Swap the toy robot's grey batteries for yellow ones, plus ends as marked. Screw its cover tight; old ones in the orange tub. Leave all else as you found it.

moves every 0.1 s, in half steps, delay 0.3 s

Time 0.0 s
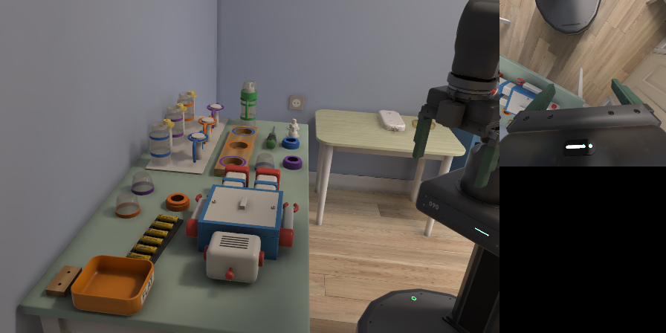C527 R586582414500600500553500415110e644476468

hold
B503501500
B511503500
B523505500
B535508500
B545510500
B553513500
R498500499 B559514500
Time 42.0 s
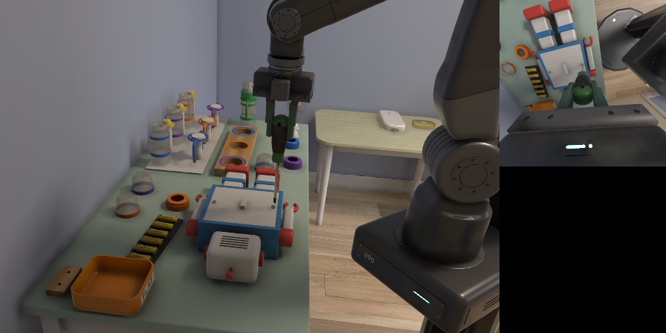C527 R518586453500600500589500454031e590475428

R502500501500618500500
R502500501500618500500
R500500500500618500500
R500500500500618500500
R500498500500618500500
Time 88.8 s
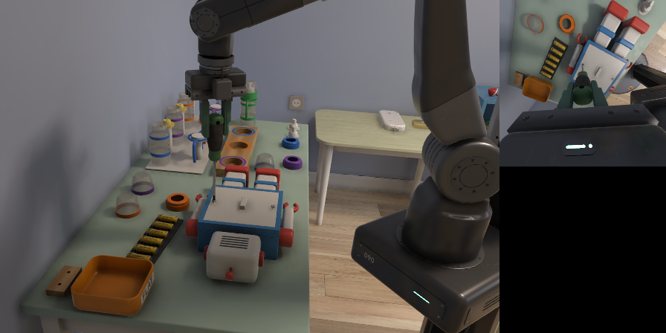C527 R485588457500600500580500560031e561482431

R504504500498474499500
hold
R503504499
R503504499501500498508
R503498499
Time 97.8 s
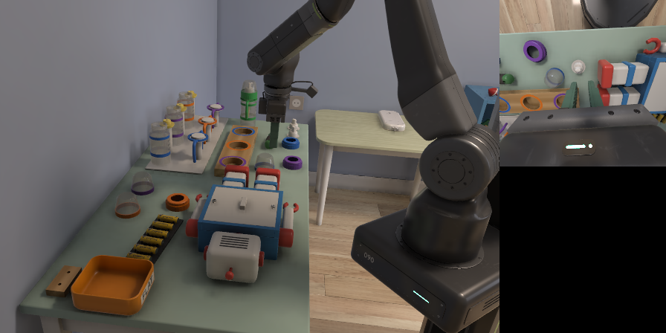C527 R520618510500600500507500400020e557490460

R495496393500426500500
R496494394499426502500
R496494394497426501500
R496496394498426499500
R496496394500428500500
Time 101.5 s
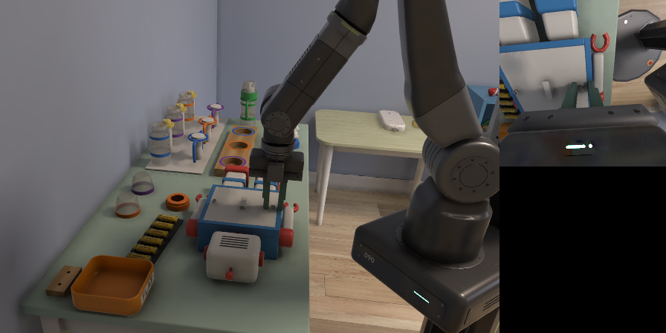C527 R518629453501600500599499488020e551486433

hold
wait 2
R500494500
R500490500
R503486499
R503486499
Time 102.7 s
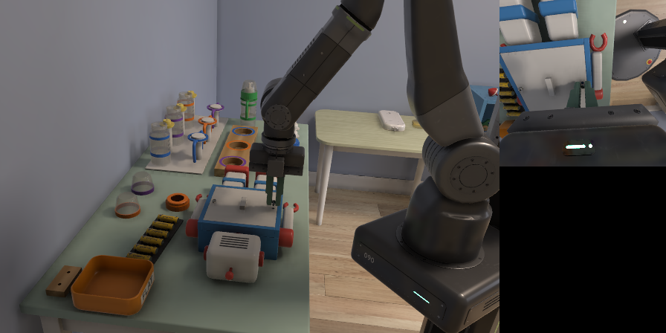C527 R517626453500600500599500488008e555485432

R461448484499516502500
R424456469499534502500
R394482456499548502500
R376498449498556504500
R372500447498558504500
R372500447498558504500
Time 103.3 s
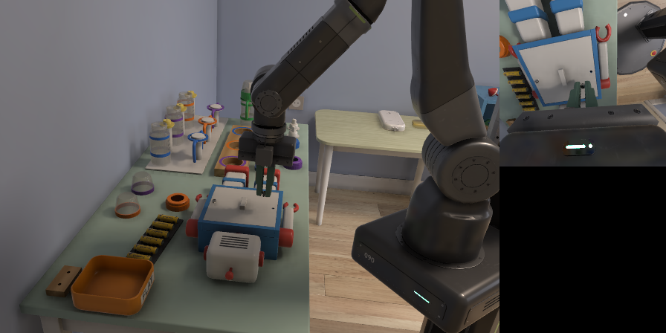C527 R506618449499600499596501471008e555485429

R372500447498558504500
R372500447497558505500
R374498448497558505500
R374498448495558504500
R374498448495558504500
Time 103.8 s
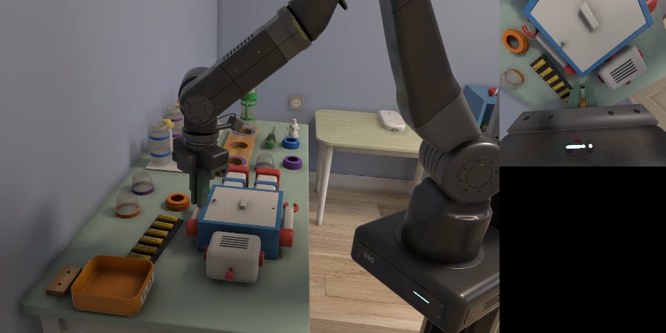C527 R472618435497600500567502426008e536495422

R373498449497558505500
R375500450498558504500
R386508454498552504500
R405520462498544504500
R437538474498530504500
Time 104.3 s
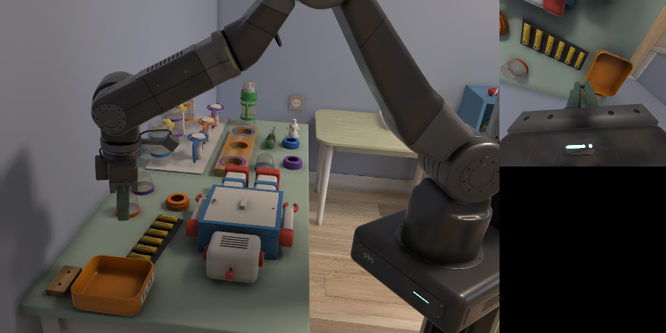C527 R437618421493600500520501402008e518513415

R466558487498518504500
R488566496
R498562499
R503536499
R503512499
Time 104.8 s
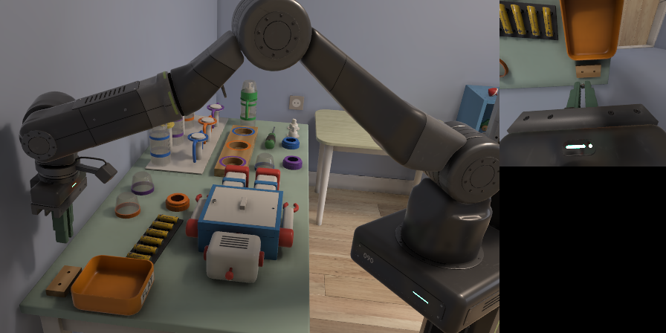C527 R418628413492600501490500400008e506530411

hold
hold
hold
hold
hold
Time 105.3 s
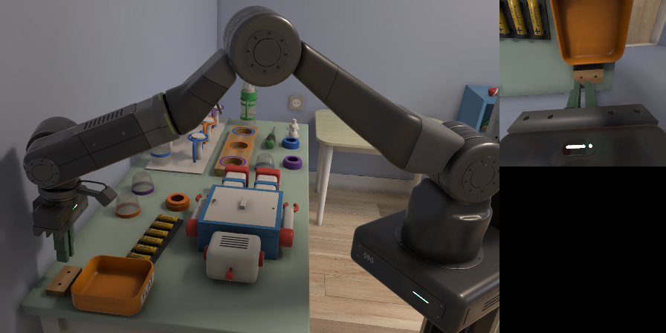C527 R418635413491600501490500400008e505533410

R504496500
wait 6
R499516502
R498534504
R498538504502500501500
R502526501
R503516499
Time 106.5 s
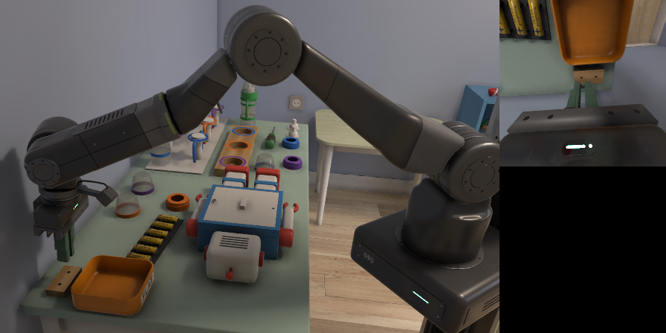C527 R418638414492600501490500400008e504535411

R503512499
hold
hold
hold
R503498499500500500512
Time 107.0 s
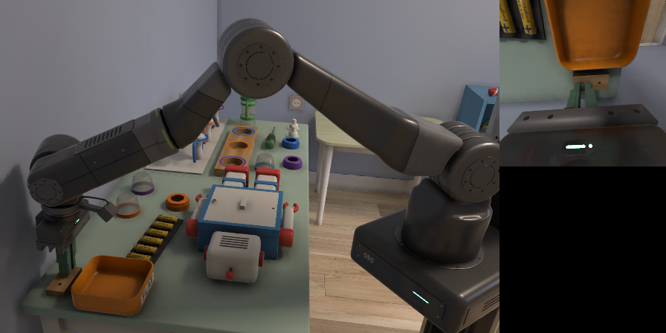C527 R418644414491600501490500400008e503537410

hold
hold
hold
hold
hold
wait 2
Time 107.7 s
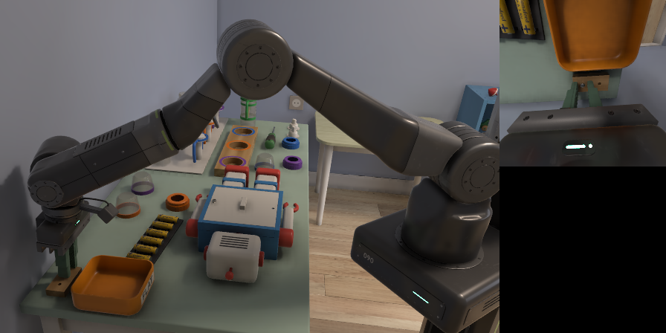C527 R418644414491600501490500400020e503537410

R502488501
R502474501
R503448499
R504424500
R514398507500492500500
R529392518501482498500
R563420540501460498500
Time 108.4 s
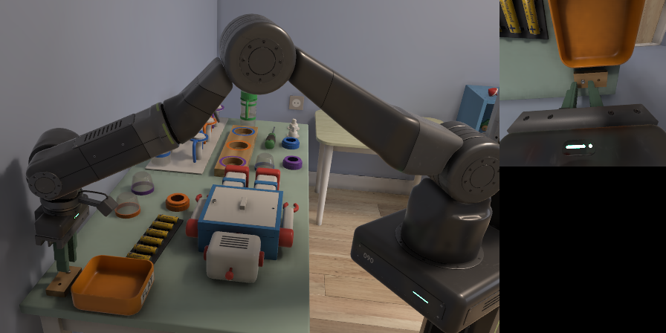C527 R418637414491600501490500400020e505532411

R596462559502438496500
R614488571505426496500
R616496572505424496500
R616498572503424495500
R616498572503424495500
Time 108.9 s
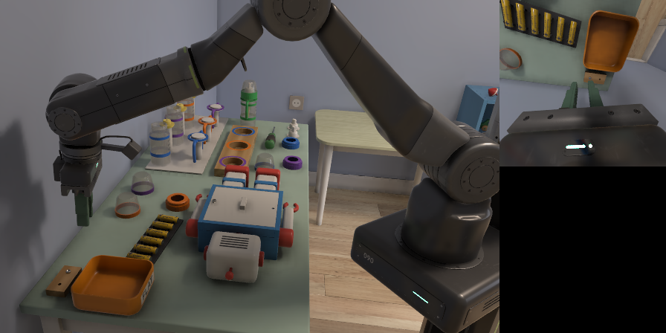C527 R433618424493600499525501403020e519511418

R615496574504422497500
R615496574504424497500
R611498569505428496500
R603500563505432496500
R581508549502446496500
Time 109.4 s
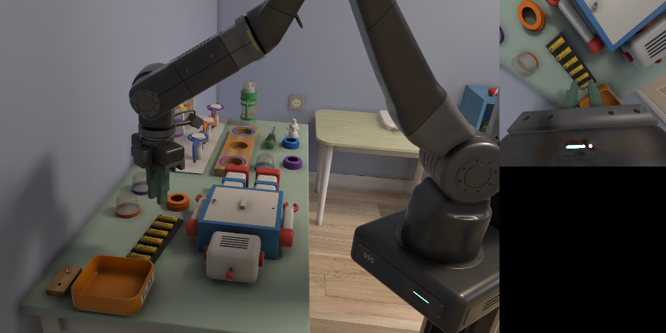C527 R463617443496600498582502443020e535496428

R555514533502464496500
R527512517504482497500
R511504506503494499500
hold
hold
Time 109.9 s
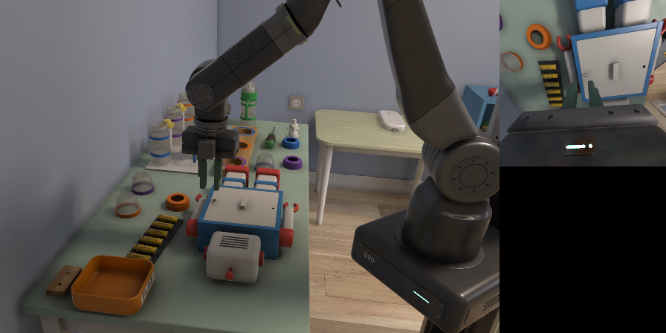C527 R484620457500600499599500487020e542492434

hold
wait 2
R500520500
R500538500
R502540501
R503530499
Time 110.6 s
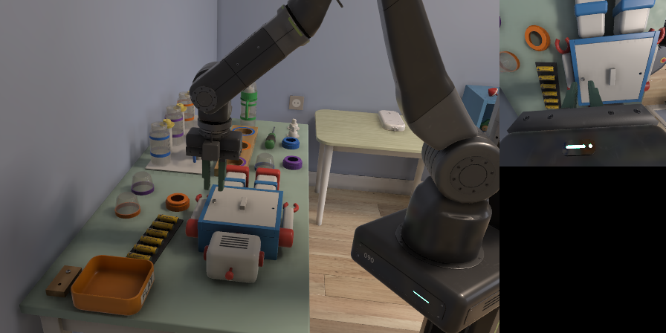C527 R485620457500600500599500488020e540493434

R503516499499498502500
hold
R503498499500500500500
hold
hold
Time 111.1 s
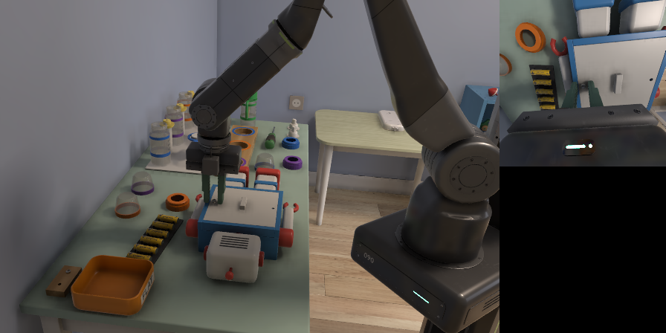C527 R485628457500600500599500489020e536496435

R501498498500500500488
hold
hold
R502498501
hold
R502498501500500500497
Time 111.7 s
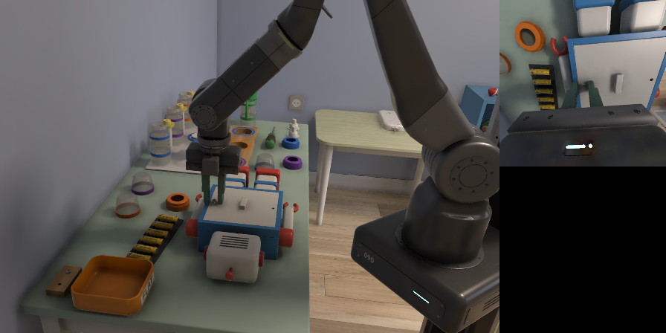C527 R485628457500600500599500489013e536496434

hold
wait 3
R503494499
R503490499
R502486501
R503486499
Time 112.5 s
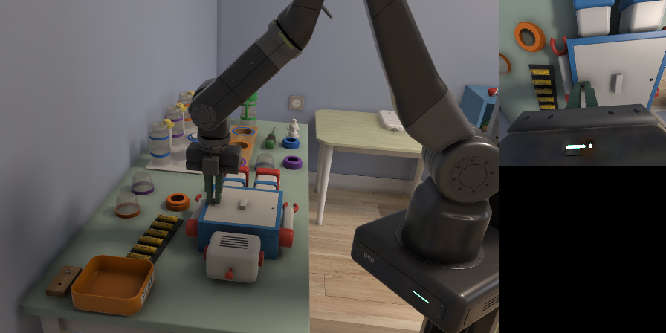C527 R485628457500600500599500489008e536496434

R501490498
R501494498
hold
R503498499
hold
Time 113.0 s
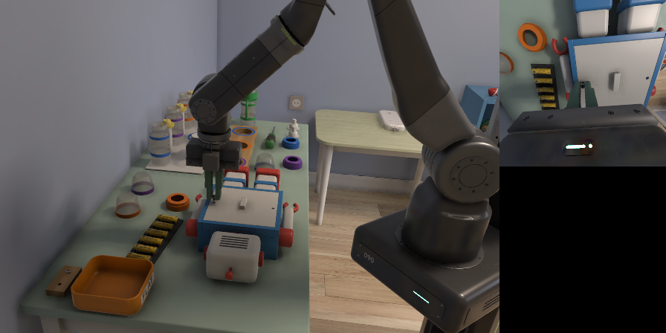C527 R484626457500600500599500489008e538495434

hold
hold
R503500499
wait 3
R485470485499512502500
R463446467499526502500
R430456443498546504500
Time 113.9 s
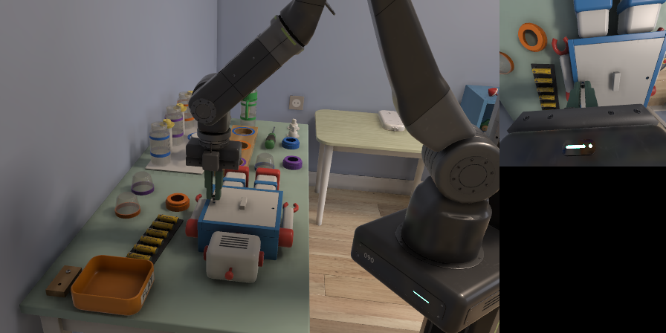C527 R485626457500600500599500489008e538495434

R403484422498566504500
R386498411495576504500
R384498408495578504500
R383498409495578504500
R383500409497578505500
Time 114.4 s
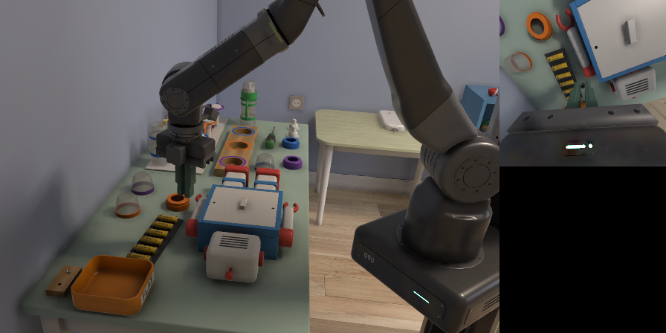C527 R464618441497600499584502445008e533498426

R384500410496578507500
R387498409496578507500
R394504418495572506500
R406514426495564504500
R434538450498546504500
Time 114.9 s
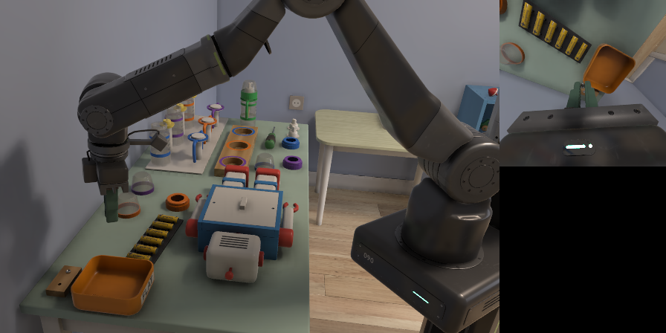C527 R433618417492600500527502404008e518513414

R461560471498528504500
R486570488
R497564496
R504540500
hold
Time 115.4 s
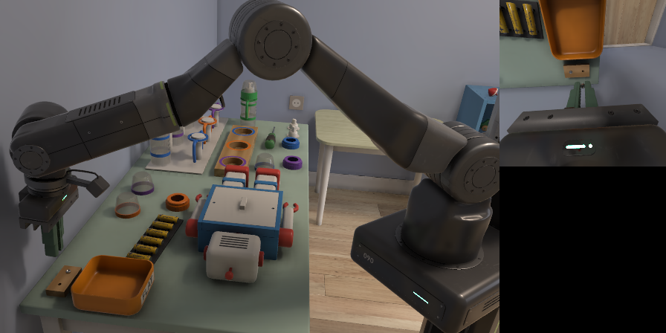C527 R417630405490600501491500400008e506531406

R502498501
hold
hold
R503498499
hold
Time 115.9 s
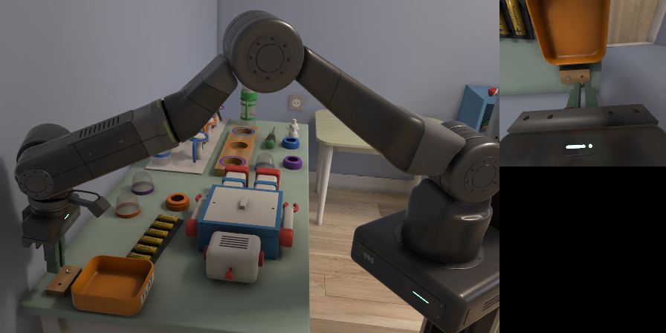C527 R417635405490599501491500400008e505534406

hold
R503516499502502501500
R504534500
R504538500
R503524499
R503516499
R503510499
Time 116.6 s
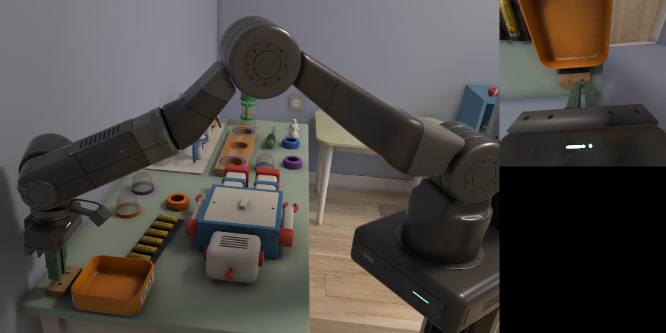C527 R417641405490599502490501400008e504536406

R502504501
hold
hold
hold
hold
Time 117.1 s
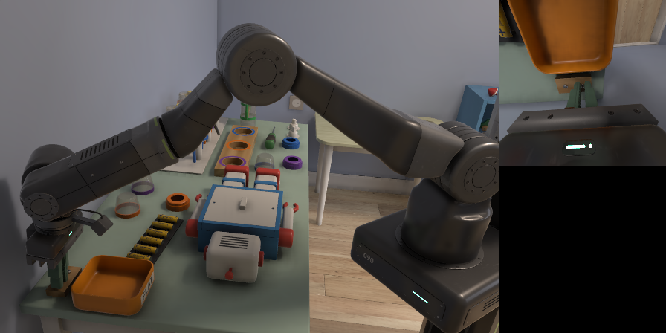C527 R417644405490599502490501401008e503538405

hold
hold
hold
R503496499500500500512
hold
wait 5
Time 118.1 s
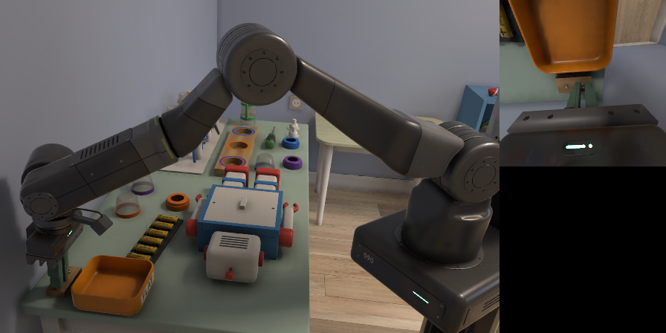C527 R417644405490599502490501400020e503538405

hold
R502488501500500500506
R502474501
R503446499
R506422501
R517398507500492500500
R535392519500482500500
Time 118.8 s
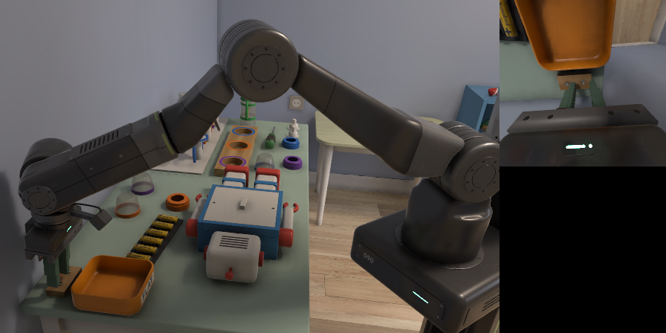C527 R417638406490599502490501401026e505535406

R569420541501464498500
R602462560502448496500
R618488568505438496500
R622494568505436496500
R623498571505436496500
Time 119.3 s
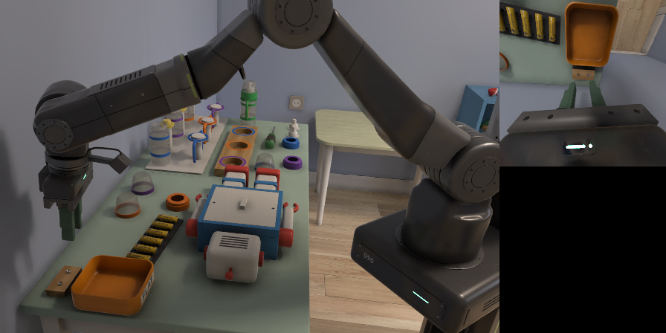C527 R431618414490600500515501401026e517514412

R623498571503436495500
R621496570503436495500
R621496570505436496500
R621498570505436496500
R621498570505438496500
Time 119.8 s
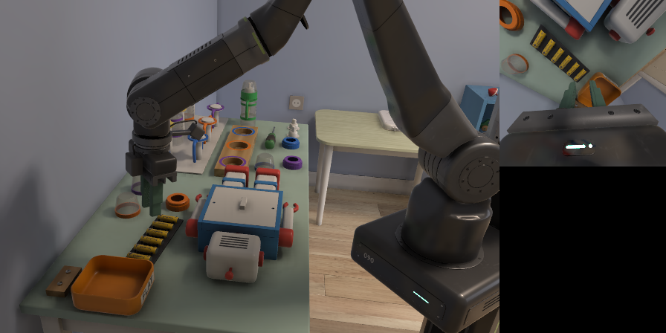C527 R463617432495600498568502426026e534497422

R618496568502440496500
R609498564502444496500
R584506551504456497500
R558514532504468497500
R528512515
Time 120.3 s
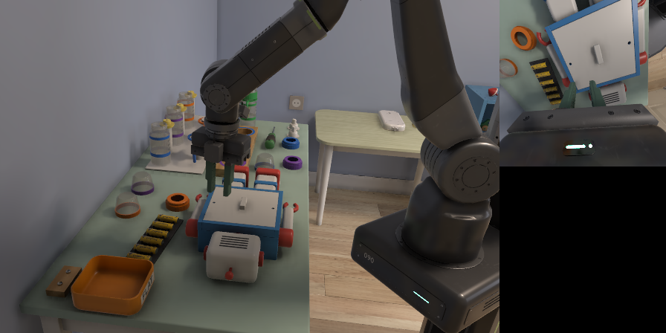C527 R494617451498600498596501473026e550487431

R509504505501494498500
hold
hold
hold
hold
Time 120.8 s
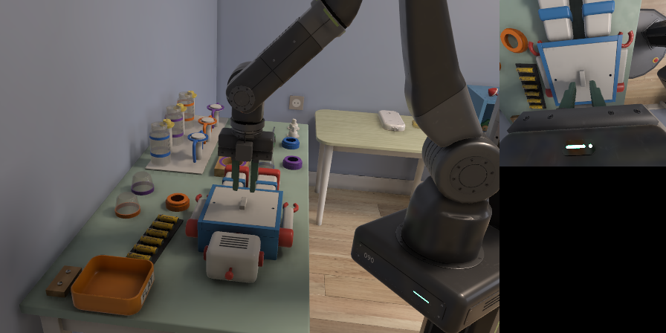C527 R501619455500600499599500488026e552486433

R501500498
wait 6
R502522501
R502542501502500501500
R503546499
R501534498
R503520499
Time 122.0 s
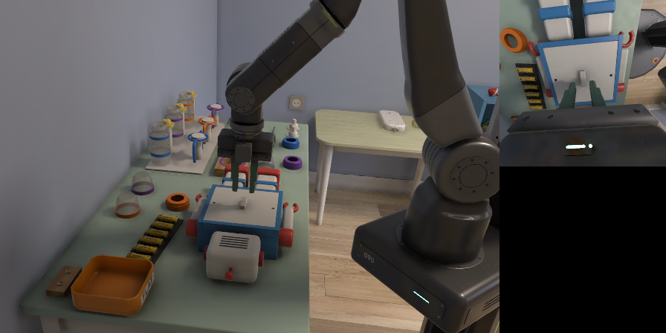C527 R501622455500600500599500488026e548488433

hold
hold
hold
R501498498500500500484
hold
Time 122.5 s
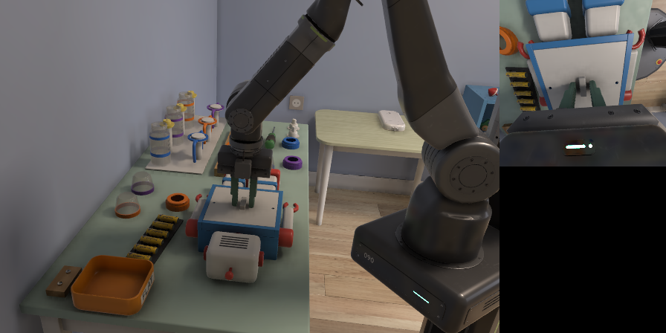C527 R501629455500600500599500488026e544490433

hold
hold
hold
hold
R503498499500500500497
hold
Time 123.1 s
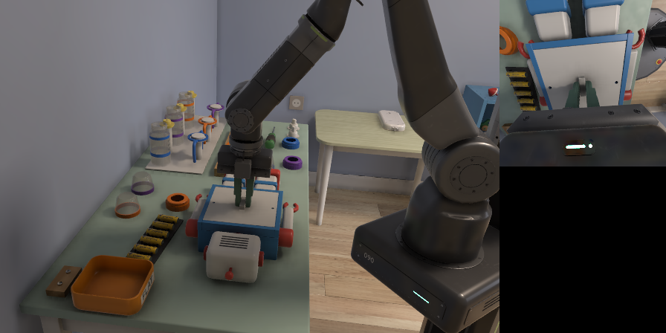C527 R501628455500600500599500488011e544490433

hold
R502486501
R500474496
R499470477
R497476453502500501500
R495486427503500499500
R491496409503500499500
R488502401504500500500
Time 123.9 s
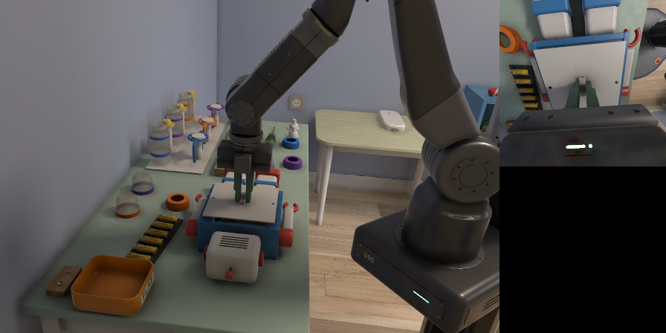C527 R501624452500600500599500488011e548488430

R489502404
R493502415503500499500
R494504429
R496510451
R498516474
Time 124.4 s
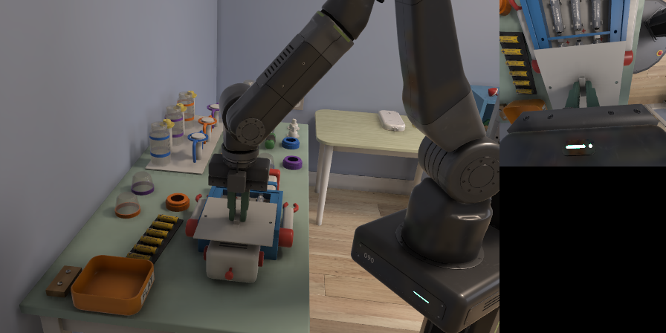C527 R498623429500600504599500488011e549488417

R500520491
R502520496
R503512499
hold
hold
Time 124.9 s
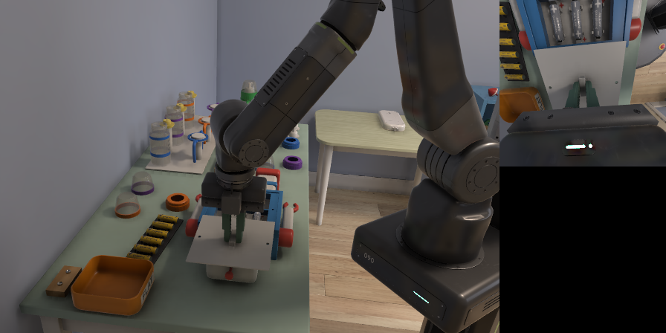C527 R497627420501600504599500488011e545491413

hold
hold
R502500501
hold
hold
R502500501502500501510
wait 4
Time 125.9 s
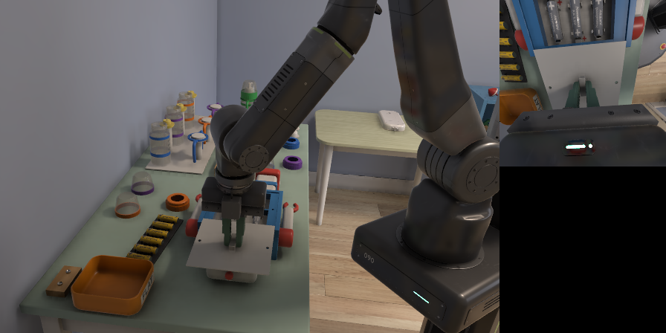C527 R497628419501600505599500488011e545491412

hold
hold
hold
R503468506500500500512
R504440518497500501500
R509442552
